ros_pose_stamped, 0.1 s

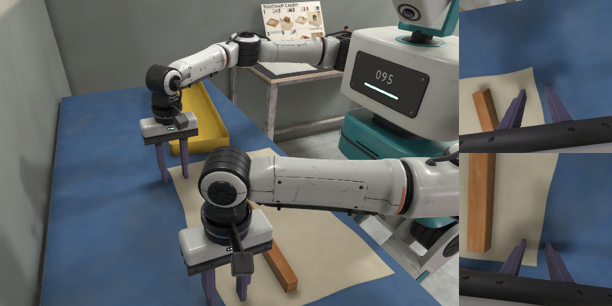R 610 -164 13, 0 0 -100, 100 -1 0, 44. L 612 206 13, 0 -1 -100, 100 -1 0, 44. Base. Camera 726 496 507, -32 -78 -54, -93 38 0
right_pose: {position: {x: 0.6098, y: -0.1642, z: 0.0132}, orientation: {x: -0.709, y: -0.705, z: 0.000, w: 0.001}}
right_gripper: {position: 0.0436}
left_pose: {position: {x: 0.6116, y: 0.2061, z: 0.0132}, orientation: {x: 0.712, y: 0.703, z: -0.002, w: 0.002}}
left_gripper: {position: 0.0435}
base: {forward: 0.0000, left: 0.0000, turn_left: 0.000}

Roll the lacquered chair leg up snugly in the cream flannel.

right_pose: {position: {x: 0.6102, y: -0.1632, z: 0.0102}, orientation: {x: -0.711, y: -0.704, z: 0.000, w: 0.001}}
right_gripper: {position: 0.0036}
left_pose: {position: {x: 0.6120, y: 0.2070, z: 0.0107}, orientation: {x: 0.712, y: 0.703, z: -0.002, w: 0.002}}
left_gripper: {position: 0.0036}
base: {forward: -0.0002, left: 0.0000, turn_left: 0.000}
